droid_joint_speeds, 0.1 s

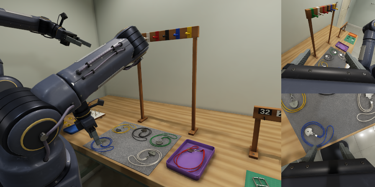R joints -11 68 43 122 87 -66 131, 311 37 73, 24 -4 -97, -16 -99 1, 69. L joints 3 -12 -12 104 40 62 99, 423 231 488, 57 -67 -47, -75 -66 3, 110. Torso joints 572. Base. Camera 20 -593 444, 66 70 -26, 71 -70 -7

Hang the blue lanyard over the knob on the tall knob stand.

[0.06, 0.20, -0.21, -0.17, -0.25, 0.14, -0.05, 0.57, 0.00, 0.00, 0.00, 0.00, 0.00, 0.00, 0.00, 0.00, 0.000, 0.000, 0.000, 0.00]
